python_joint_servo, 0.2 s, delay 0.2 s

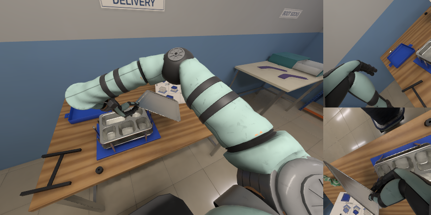R joints 113 25 -100 83 142 -138 22, 491 -121 288, 26 -96 -13, -3 12 -99, 0, tips 12 31 104, 18 42 103, 3 44 103. L joints 0 141 21 101 142 -64 46, 467 309 470, 0 0 -100, -100 0 0, 81, tips 13 10 103, 18 -89 104, 3 -90 105. Torso joints 260. Base. Head -27 37. Camera 128 -43 613, 64 -36 -68, -45 -89 5
right.servo_j([1.976, 0.434, -1.745, 1.443, 2.477, -2.415, 0.380])
right.gripper.move(0.000)
right.move_thumb(0.012, 0.031, 0.104)
right.move_index(0.018, 0.042, 0.103)
right.move_middle(0.003, 0.044, 0.103)
left.servo_j([0.003, 2.468, 0.358, 1.765, 2.485, -1.113, 0.803])
left.gripper.move(0.081)
left.move_thumb(0.013, 0.010, 0.103)
left.move_index(0.018, -0.089, 0.104)
left.move_middle(0.003, -0.090, 0.105)
torso.move(0.260)
base.move(0.000, 0.000, 0.000)
head.move(-0.471, 0.647)

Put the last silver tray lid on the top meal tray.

right.servo_j([1.979, 0.422, -1.751, 1.430, 2.482, -2.421, 0.381])
right.move_thumb(0.017, 0.064, 0.085)
right.move_index(0.016, 0.028, 0.096)
right.move_middle(0.004, 0.038, 0.101)
left.servo_j([0.000, 2.461, 0.356, 1.763, 2.482, -1.112, 0.797])
base.move(-0.001, -0.024, -0.069)
